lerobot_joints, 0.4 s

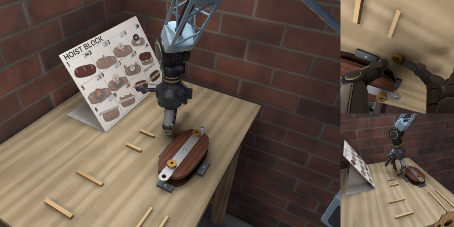R joints -40 51 -36 107 46 39 28, 687 137 53, 0 0 -100, 61 -80 0, 38, tips 0 -32 176, 30 125 157, 0 30 178, -30 124 157. Torso joints 621. Camera 160 645 688, 56 -54 -63, -68 -73 2
{"j1.pos": -39.5, "j2.pos": 50.6, "j3.pos": -36.1, "j4.pos": 106.6, "j5.pos": 46.2, "j6.pos": 38.8, "j7.pos": 28.2, "grip.pos": 25, "thumb_x.pos": 0.0, "thumb_y.pos": -31.8, "thumb_z.pos": 175.7, "index_x.pos": 30.3, "index_y.pos": 124.6, "index_z.pos": 157.0, "middle_x.pos": 0.0, "middle_y.pos": 29.8, "middle_z.pos": 178.0, "ring_x.pos": -30.3, "ring_y.pos": 124.2, "ring_z.pos": 157.0, "t1.pos": 621.3}

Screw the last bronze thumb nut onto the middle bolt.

{"j1.pos": -39.2, "j2.pos": 50.6, "j3.pos": -35.6, "j4.pos": 106.9, "j5.pos": 46.9, "j6.pos": 37.8, "j7.pos": 27.7, "grip.pos": 25, "thumb_x.pos": 0.0, "thumb_y.pos": -31.6, "thumb_z.pos": 175.7, "index_x.pos": 30.3, "index_y.pos": 124.7, "index_z.pos": 156.9, "middle_x.pos": 0.0, "middle_y.pos": 29.9, "middle_z.pos": 177.9, "ring_x.pos": -30.3, "ring_y.pos": 123.5, "ring_z.pos": 157.8, "t1.pos": 621.3}
